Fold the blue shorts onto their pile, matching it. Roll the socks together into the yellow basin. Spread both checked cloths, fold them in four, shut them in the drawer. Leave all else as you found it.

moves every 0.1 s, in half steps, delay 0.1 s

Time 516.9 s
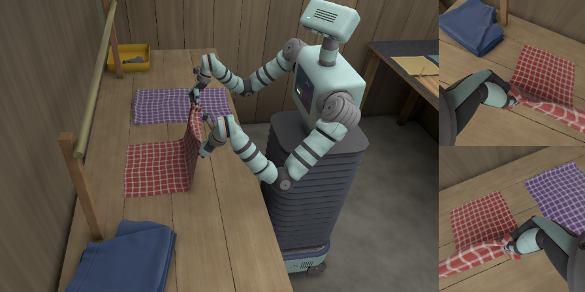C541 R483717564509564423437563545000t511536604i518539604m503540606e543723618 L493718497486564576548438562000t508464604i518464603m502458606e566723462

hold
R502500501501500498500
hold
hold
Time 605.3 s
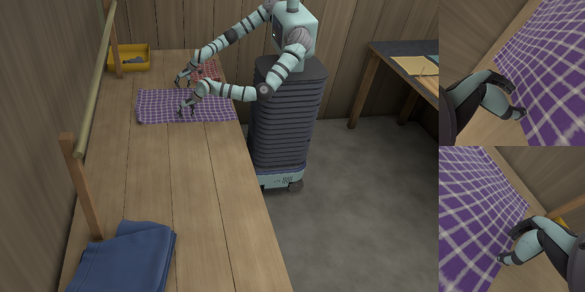C541 R458766688500600500401500485042t513512605i518566605m503567605e525716752 L467766617500600500599500515042t513488604i517434605m503434605e562721607

R506518501 L502518501
R504516500 L500516500
R504510502 L500510500
hold
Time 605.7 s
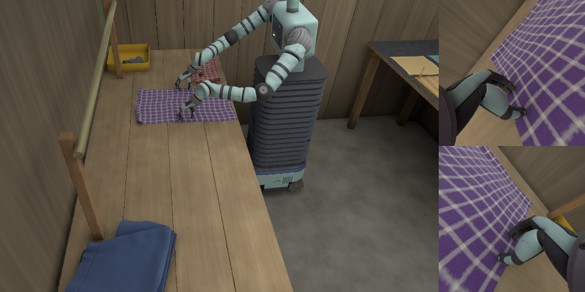C541 R458770688500600500401500485042t513512605i518566605m503566605e526716751 L466769617500600500599500515041t513488604i517434605m503434605e562721608

Lm500499501
L502506501501500498500m500498501
Rm500500501 Li501498500
Rt500503500i500498501m500498501 Lt500497500i500502500m500502501
Rt500505500i500495500m500496500 Lt500495500i500505500m500504500
Rm500495500
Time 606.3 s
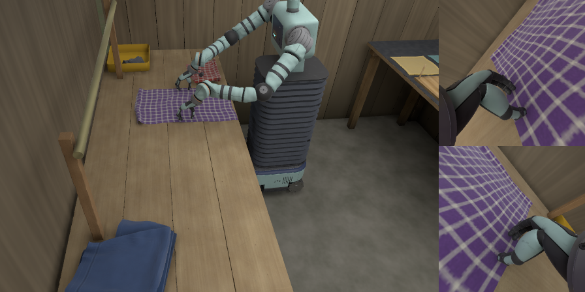C541 R458769688500600500401500485040t513513605i518565605m503566605e526716751 L466769617499600500599501515039t513487604i518435605m503435605e562721608

Rt500505500i500495500m500495500 Lt500496500i500505500m500504500
Ri500496500m500495500 Lt500496500i500505500m500504500
Rt500505500i500496500m500496500
Rt500505500i500495500m500496500 Lt500497500i500505500m500504500
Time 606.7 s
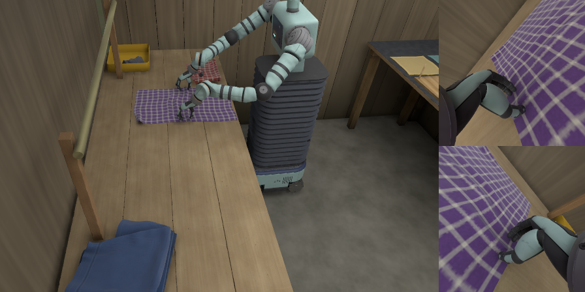C541 R458769688500600500401500485031t513516605i518560605m503560605e526716751 L466769617499600500599501515030t513483604i517439605m503440605e562721608

Rt500506500i500495500m500496500 Lt500496500i500505500m500504501
Ri500495500m500496500 Li500505500m500504501
Rt500506499i500495500m500496500 L503508499t500496500i500505500m500504500
Rt500507499i500495500m500496500 Lt500496500i500505500m500505500
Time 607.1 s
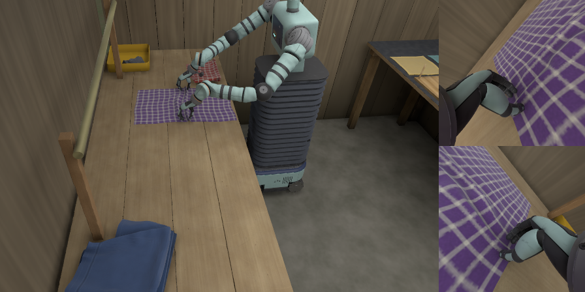C541 R458769688500600500401500485022t512520605i518554605m503555605e526716751 L466769617499600500599501515022t513479604i517444605m503444605e562721608

Ri500495500m500496500 Lt500496500i500505500
Ri500495500m500496500 Lt500496500i500505500m500504500
Rt500503500i500494500m500496500 Lt500496500i500505500m500504500
Rt500503500i500494499m500496500 Lt500496500i500505500m500504500
